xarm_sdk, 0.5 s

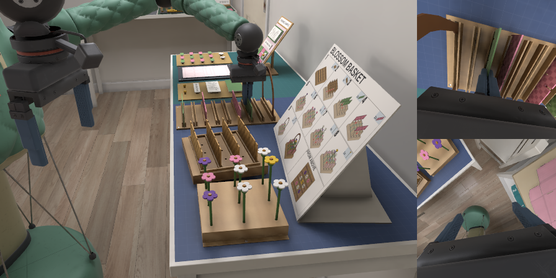R 646 -361 266, 0 0 -100, 0 -100 0, 110. L 807 341 48, 0 0 -100, -94 -35 0, 2. Camera 985 -756 516, -24 84 -48, 96 26 -3
right.set_servo_cartesian([645.6, -360.9, 266.5, -179.9, 0.1, 0.0])
right.set_gripper_position(850)
left.set_servo_cartesian([807.1, 340.5, 48.3, 179.9, 0.0, -69.7])
left.set_gripper_position(14)

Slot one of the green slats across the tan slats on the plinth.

right.set_servo_cartesian([645.0, -360.9, 266.9, -179.9, 0.1, 0.0])
left.set_servo_cartesian([806.1, 303.2, 109.1, 179.8, -0.1, -58.5])
left.set_gripper_position(0)
